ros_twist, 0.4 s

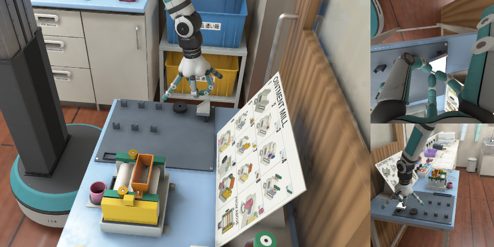R 671 -235 73, 19 -8 -98, 50 -85 17, 13, tips 0 -15 133, 113 -37 129, 8 11 132, -9 12 132, -112 -36 130. Base. Camera 679 -1193 776, -4 75 -66, 100 8 4

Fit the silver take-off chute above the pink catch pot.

twist: {linear: {x: 0.013, y: 0.001, z: -0.011}, angular: {x: 0.00, y: -0.02, z: 0.00}}
gripper: {position: 0.013}
thumb: {thumb_x: 0.000, thumb_y: 0.000, thumb_z: 0.000}
index: {index_x: 0.000, index_y: 0.000, index_z: 0.000}
middle: {middle_x: 0.000, middle_y: 0.000, middle_z: 0.000}
ring: {ring_x: 0.000, ring_y: 0.000, ring_z: 0.000}
little: {little_x: 0.000, little_y: 0.000, little_z: 0.000}
cmd_vel: {linear: {x: 0.000, y: 0.000}, angular: {z: 0.000}}
